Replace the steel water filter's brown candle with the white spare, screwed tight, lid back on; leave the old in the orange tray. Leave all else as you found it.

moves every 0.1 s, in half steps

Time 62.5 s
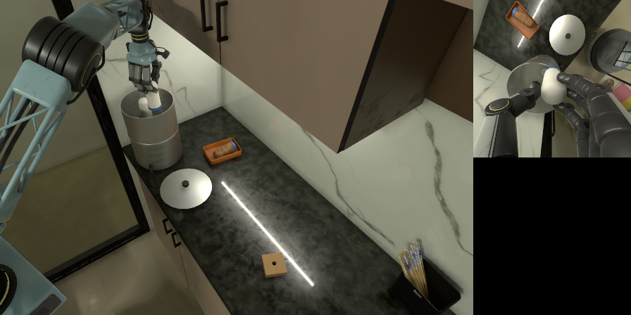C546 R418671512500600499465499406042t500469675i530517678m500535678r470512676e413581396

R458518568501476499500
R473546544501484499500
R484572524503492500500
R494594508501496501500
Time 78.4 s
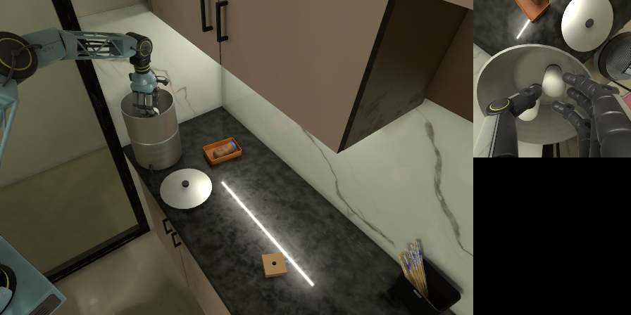C546 R411706523500600500477500403047t500469676i530527678m500539678r470510673e357601426

R496472496500434500500t500490500i500512500m500510500r500523504
R499484493500420500500t500491500r500524504
R500492492500414500500m500503500
R501496493500412500500r500509501
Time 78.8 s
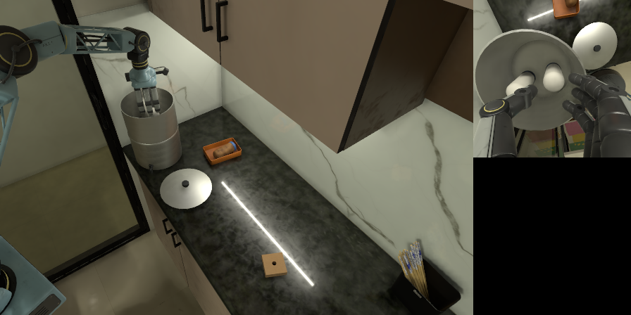C546 R411702522500600500533500406065t500460676i530539678m500548678r470535677e361596423

R500498492500412500500m500498500r500504501
R503498492500414500500
R503498492500414500500m500497500
R506500492500414500500m500497500r500501500
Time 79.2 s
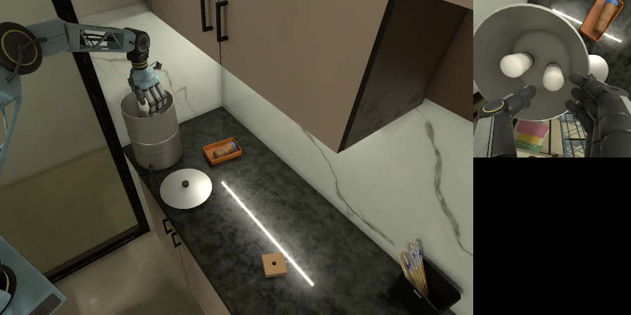C546 R411702520500600500584500446065t500459676i530539678m500547678r470539678e366592421

R506500494500412500500m500497500
R507500496500410500500m500497500
R507500496500410500500m500497500
R508500497500412500500m500497500
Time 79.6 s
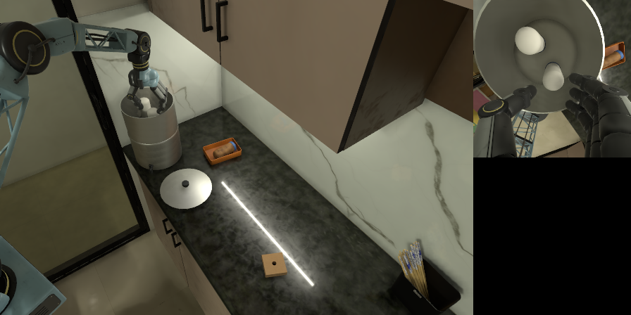C546 R412702519500600500600500502062t500458676i530539678m500544678r470540678e373590419

R508498497500412500500m500496500
R508498500499410501500e528500494
R507498501499410501500
R507500504500410500500
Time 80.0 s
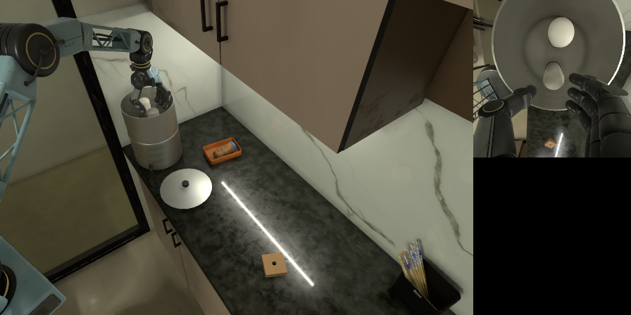C546 R414702519500600500571500571058t500458676i530539678m500540678r470540678e379590417

R507500504501410501500
R507500504500410500500
R506500506500410500500
R501500507500410500500
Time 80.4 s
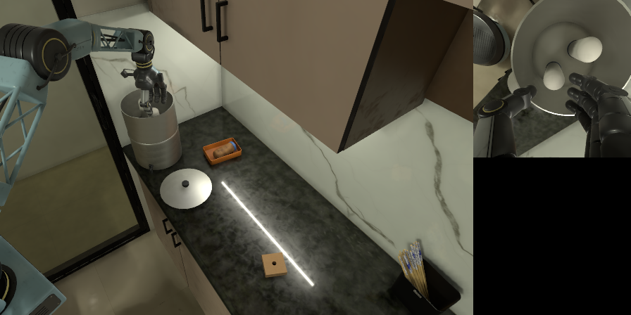C546 R415702520500600500510500600058t500458676i530539678m500540678r470540678e386591416

R503500506500410500500
R503500506500410500500
R501500507500412500500
R499498507500412500500
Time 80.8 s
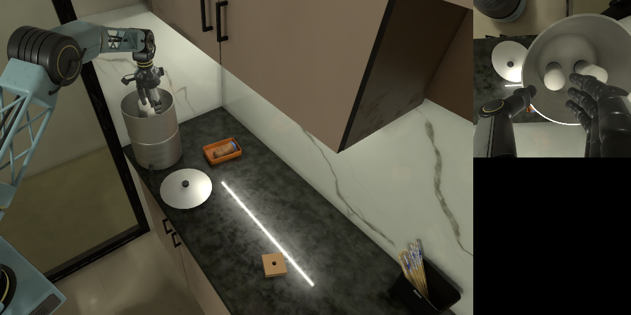C546 R416702522500600500445500583058t500458676i530539678m500540678r470540678e393593416

R496498507501410501500
R494500506500410500500
R494502506500410500500
R493500504500410500500
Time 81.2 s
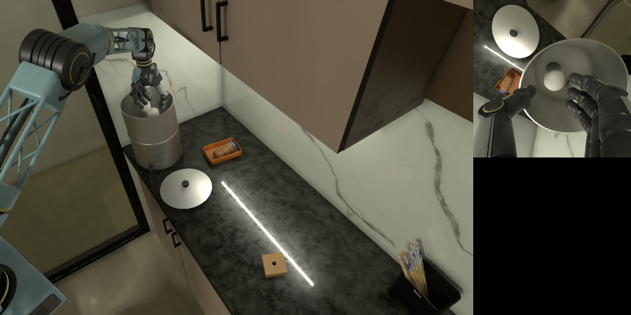C546 R415702523500600500404500530058t500458676i530539678m500540678r470540678e398595415

R494498503500410500500
R494498500500412500500
R492506500500418500500
R492514500500426500500
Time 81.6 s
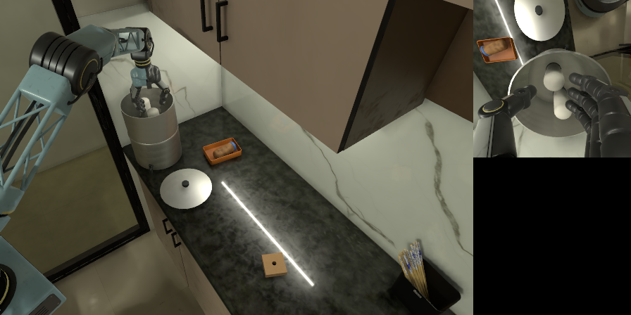C546 R413702523500600500406500465058t500458676i530539678m500540678r470540678e402597414

R496526499500446500500
R499536499501470501500
R500536500501488501500
R500530500500498500500i500499500m500499500r500499500
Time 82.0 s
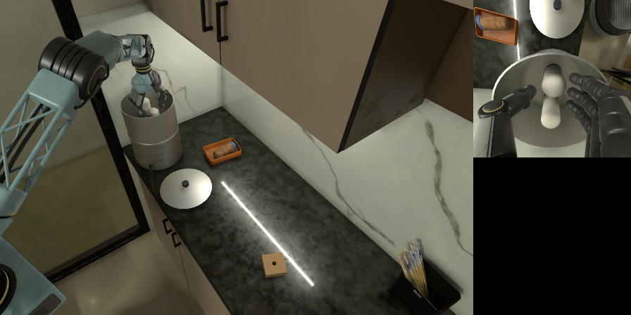C546 R412709523500600500420500440058t500458676i530539678m500540678r470540678e405600415

R500518500500502500500t500504500i500496500m500496500r500496500
R500506500500504500500t500507500i500492500m500492500r500492500
R501500499500506500500t500510500i500490500m500490500r500490500
R501500499500508500500t500512500i500489500m500499500r500489500
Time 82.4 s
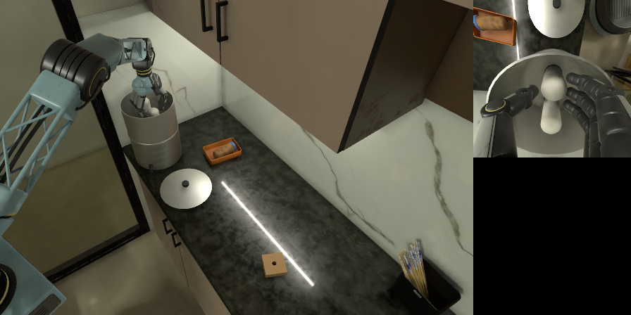C546 R412712523500600500418500442048t500464676i530532678m500535679r470533678e405602415

R503500500500516500500t500512500i500489500m500501499r500489500
R504500501500524500500t500504500i500488500r500488500
R503500500500538500500t500498500i500500499r500488500
R504500499500554500500t500508498i500494498m500495500r500498499
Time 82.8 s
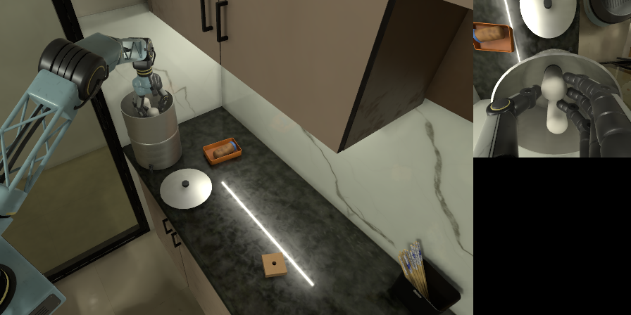C546 R413711523500600500409500459045t500469676i530527679m500537678r470519678e404601416

R507500499500570500500t500522493i500488496m500489498r500496497
R507500499500582500500t500532487i500482494m500484496r500492495
R507500499500590500500t500532486i500481494m500482496r500490496
R506500497500592500500i500479493m500480495
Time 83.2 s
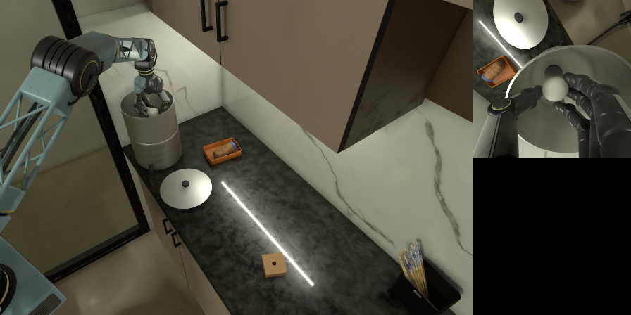C546 R414712523499600500401499517040t500473676i530528679m500537678r470511674e400600417

R504498496500592500500
R504498496499592499500
R504498496500592497500
R501498496500592497500
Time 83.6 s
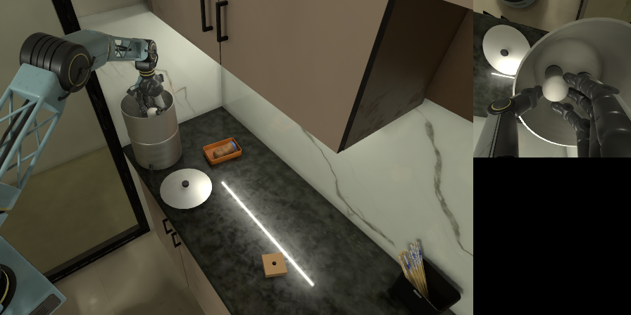C546 R415712522499600500435500576040t500473675i530528679m500536678r470508673e394597417

R501500496499592499500
R501500496500592500500
R501498496501592499500
R501498496500592497500
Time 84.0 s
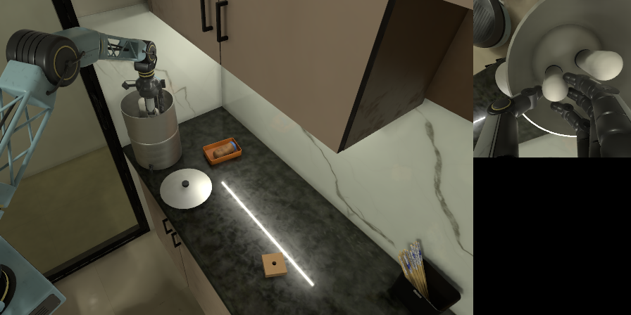C546 R415712520499600500490500600040t500473675i530528679m500536678r470508673e388595418

R501498496499592499500
R500498497500592500500
R500498497500592500500
R500498497497592500500
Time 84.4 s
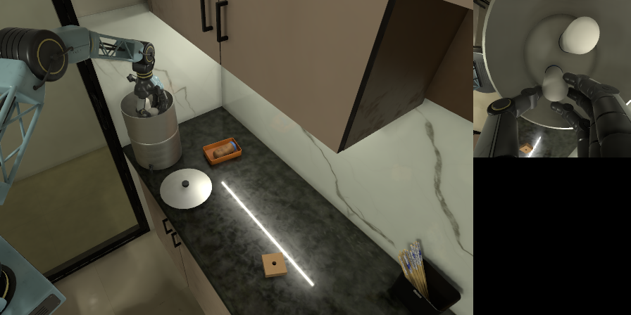C546 R413712519500600501563500578040t500472675i530528679m500536678r470508673e381593419

R499498499497592500500
R499498499499594499500
R499498499500594500500
R500500500499592501500
